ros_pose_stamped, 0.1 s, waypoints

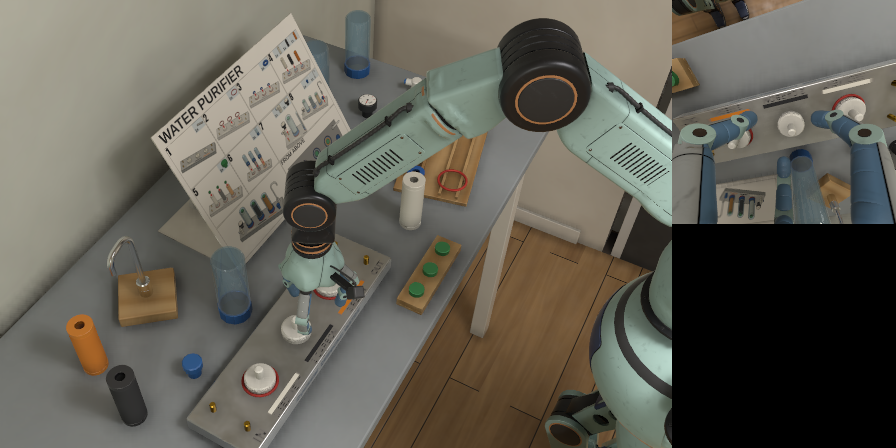R 495 247 124, 0 1 -100, 71 70 1, 69, tips 0 -42 147, 37 21 147, -37 21 147. Base. Camera 83 899 1189, 33 -58 -75, -87 -49 0
pose: {position: {x: 0.4951, y: 0.2471, z: 0.1244}, orientation: {x: -0.384, y: -0.923, z: -0.005, w: 0.000}}
gripper: {position: 0.0694}
thumb: {thumb_x: 0.0000, thumb_y: -0.0424, thumb_z: 0.1468}
index: {index_x: 0.0371, index_y: 0.0214, index_z: 0.1470}
middle: {middle_x: -0.0371, middle_y: 0.0212, middle_z: 0.1467}
base: {forward: 0.0000, left: 0.0000, turn_left: 0.000}

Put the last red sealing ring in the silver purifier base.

pose: {position: {x: 0.4812, y: 0.1512, z: 0.1503}, orientation: {x: -0.484, y: -0.875, z: -0.002, w: 0.004}}
gripper: {position: 0.0702}
thumb: {thumb_x: 0.0000, thumb_y: -0.0433, thumb_z: 0.1468}
index: {index_x: 0.0374, index_y: 0.0216, index_z: 0.1470}
middle: {middle_x: -0.0369, middle_y: 0.0209, middle_z: 0.1467}
base: {forward: 0.0003, left: -0.0002, turn_left: 0.000}
